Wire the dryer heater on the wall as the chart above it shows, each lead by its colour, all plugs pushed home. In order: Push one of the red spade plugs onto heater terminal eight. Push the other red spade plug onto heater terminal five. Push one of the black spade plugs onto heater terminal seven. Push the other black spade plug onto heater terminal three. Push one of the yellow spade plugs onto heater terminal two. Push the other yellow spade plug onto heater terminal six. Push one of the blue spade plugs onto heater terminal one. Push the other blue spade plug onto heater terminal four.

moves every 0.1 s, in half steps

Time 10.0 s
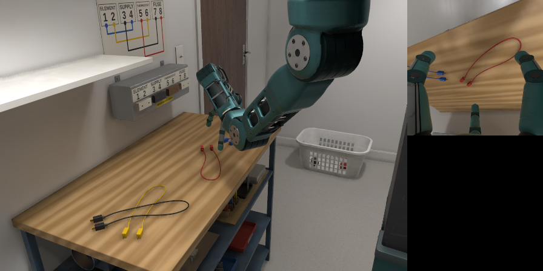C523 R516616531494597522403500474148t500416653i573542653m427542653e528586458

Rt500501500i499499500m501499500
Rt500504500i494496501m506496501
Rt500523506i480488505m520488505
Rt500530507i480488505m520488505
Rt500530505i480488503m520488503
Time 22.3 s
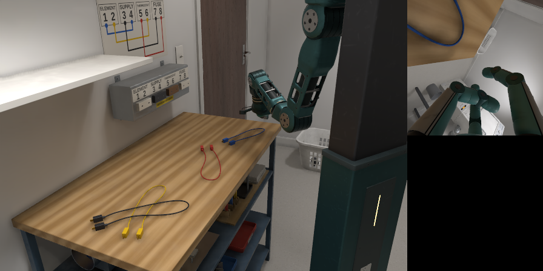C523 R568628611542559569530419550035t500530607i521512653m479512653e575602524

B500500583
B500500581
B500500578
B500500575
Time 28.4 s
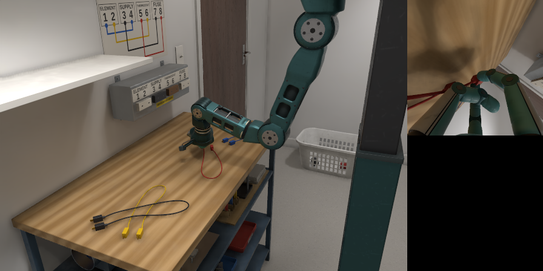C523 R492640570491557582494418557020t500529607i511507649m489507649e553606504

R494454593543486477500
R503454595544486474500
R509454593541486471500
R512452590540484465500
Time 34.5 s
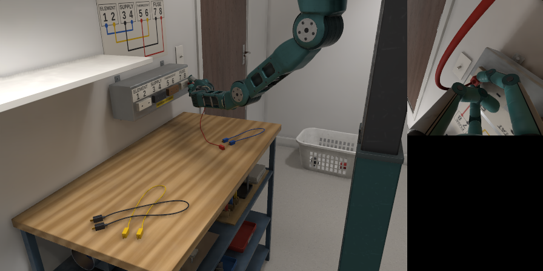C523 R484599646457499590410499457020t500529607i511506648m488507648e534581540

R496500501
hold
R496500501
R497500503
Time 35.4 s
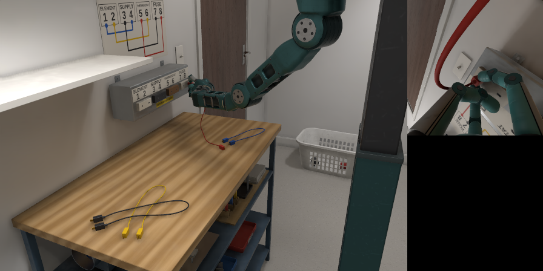C523 R484599647456499590410499456023t500529606i513507647m487507648e535583539

Rt500500498i508505498m492505498
Ri509505501m491505501
R501500498i504502504m496502504
Ri499499504m501499504
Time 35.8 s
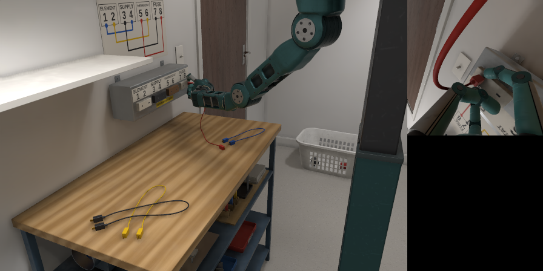C523 R483599647456499590410499456039t500530604i523513649m477513649e535583539

Rt500500501i497498503m503498503
Ri498499502m502499502
Rt500500502
Rm500500501
Ri500500501m500500502
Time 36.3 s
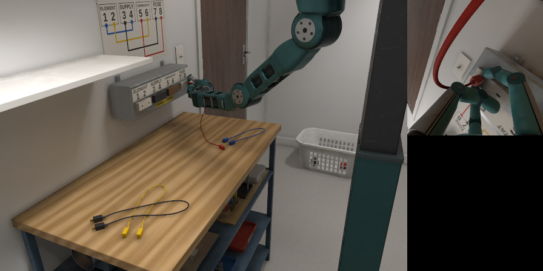C523 R484599647456499590410499456035t500530606i521512652m479512652e535583539

R502500499
R511500495
R519500488
R530498468m500500499
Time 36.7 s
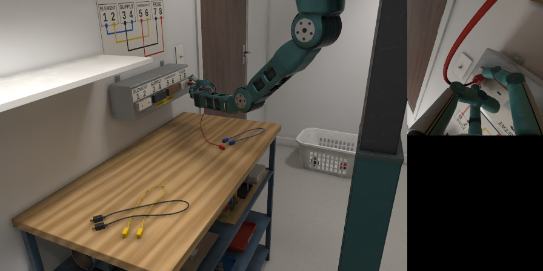C523 R486599645456499590410499456035t500530606i521512653m479512654e538586537

R536498452
R536500439m500500499
R534500431499500498500
R531500414495496489500
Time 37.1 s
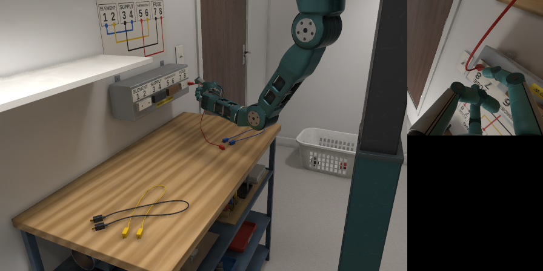C523 R494599631456501590410500456035t500530606i521512653m480512652e547598524

R525498396487492479500
R517498389481486470500
R507500389475480466500
R504508401474476462500
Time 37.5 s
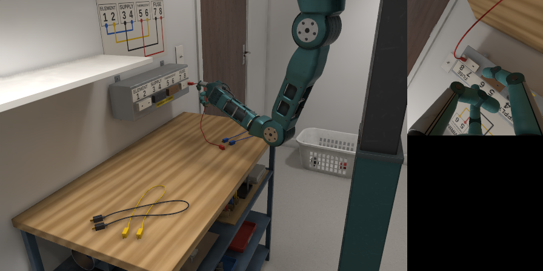C523 R497600606448526582418512444035t500530606i521512653m480512652e558606509

R505516413473474460500
R510524430472474462500
R514528444470474463500
R517534457467474466500
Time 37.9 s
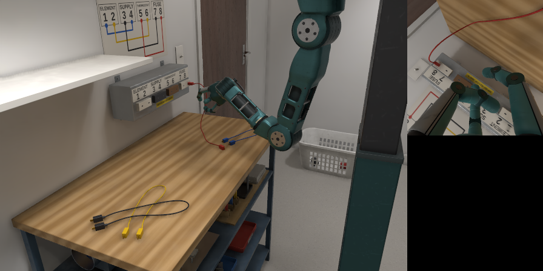C523 R499606591446557562435519426035t500530606i521512653m480512652e563608504

R519536467466474469500
R520534475462474470500
R519532480460474472500
R517526480461472474500
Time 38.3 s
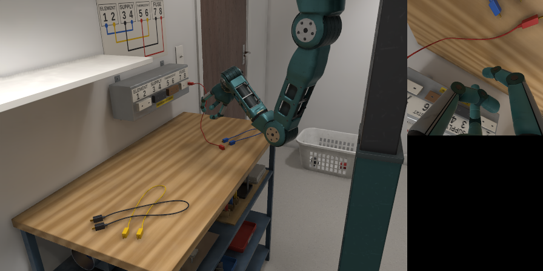C523 R503613585450579537451510413035t500530606i521512653m480512652e561607509

R517524478462470476500
R515520481462468476500
R514518483463466475500
R511516486466464477500
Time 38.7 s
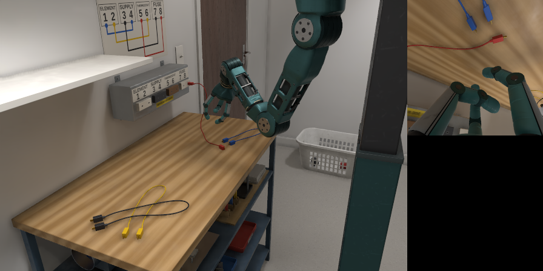C523 R507619579464593497477488404035t500530606i521512653m480512652e556603520

R509518489466462477500
R510516491468462478500
R510516491468462478500
R508516491468462478500
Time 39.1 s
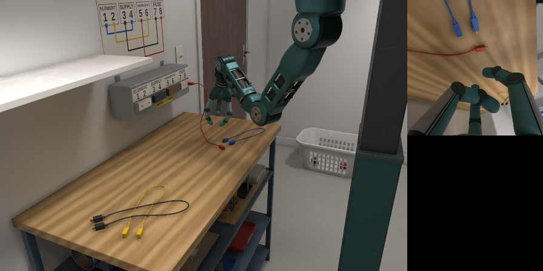C523 R510623577482594470498469405035t500530606i521512653m480512652e551597530

R505516494469460480500
R505518494469460480500
R507522494470462482500
R506530492470464484500
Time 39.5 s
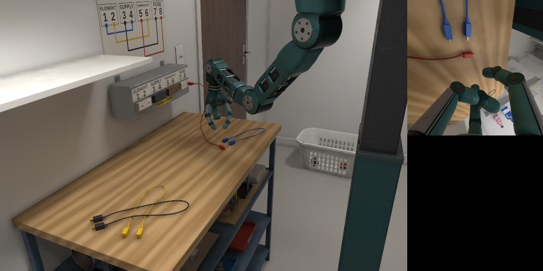C523 R512627574511582444520443420035t500530606i521512653m480512652e545589539

R506536492473466485500
R504538493483476491500
R503536495493490496500
R501522498498498499500
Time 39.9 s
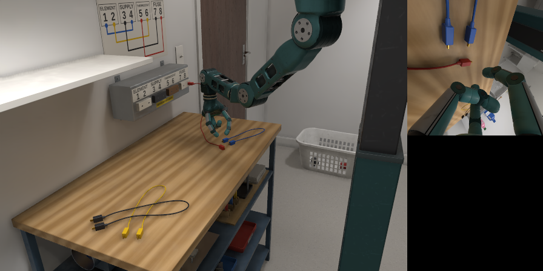C523 R513635573525574437527432431035t500530606i521512653m480512652e541584543

hold
R500500500
hold
R500504500
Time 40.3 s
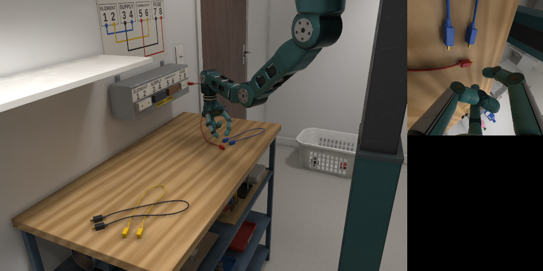C523 R513635573525574437527433431035t500530606i521512653m480512652e541584543

R500516500502500501500
R500530500505500503500
R498544501507500504500
R498550501507502502500
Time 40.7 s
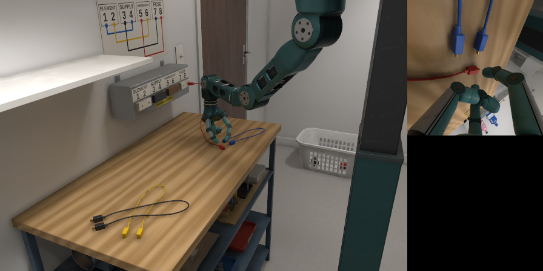C523 R513642573523577440528436429035t500530606i521512653m480512652e542585541

R500542500504502501500
R499526502502500501500
R499512502
hold
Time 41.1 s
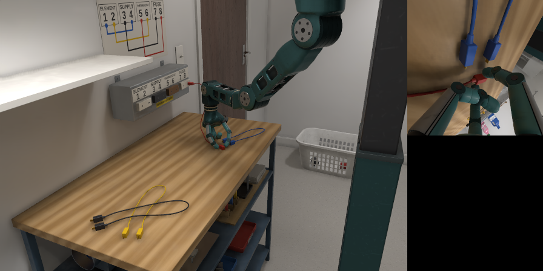C523 R513647573523578441528437428035t500530606i521512653m480512652e542586541

hold
Ri491495500m508495500
Ri483490492m517490492
Ri483490491m517490491
Ri483490489m517490489
